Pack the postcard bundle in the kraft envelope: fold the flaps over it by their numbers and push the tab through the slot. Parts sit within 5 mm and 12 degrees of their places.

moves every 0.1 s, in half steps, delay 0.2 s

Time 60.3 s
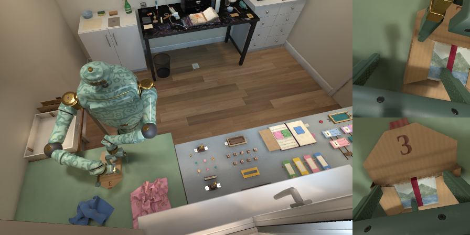C557 R377799331498599512402501482110e310737349 L392798345510593464402503480109e454721370

L474476565518504500500
L463482586524506500500
L458490596528506502500e469500498
L459498590529506504500e470512499
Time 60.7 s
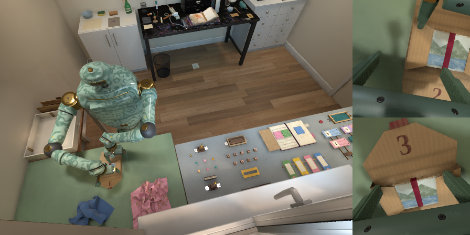C557 R377799331498599512402501482110e310737349 L388794355509596472402505483110e450718369

L466512577528506502500e476522500
L473522560528506502500
L483532538529506504500
L493534516528506505500
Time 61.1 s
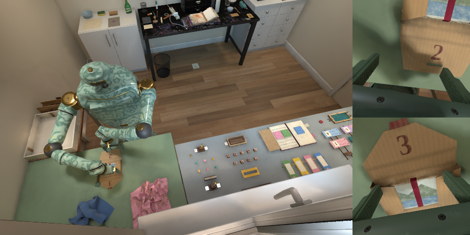C557 R377799331498599512402501482110e310737349 L380796373507599492401506489110e445722369

L499528508522504505500
L501518504515504503500
L501508502510502502500
hold
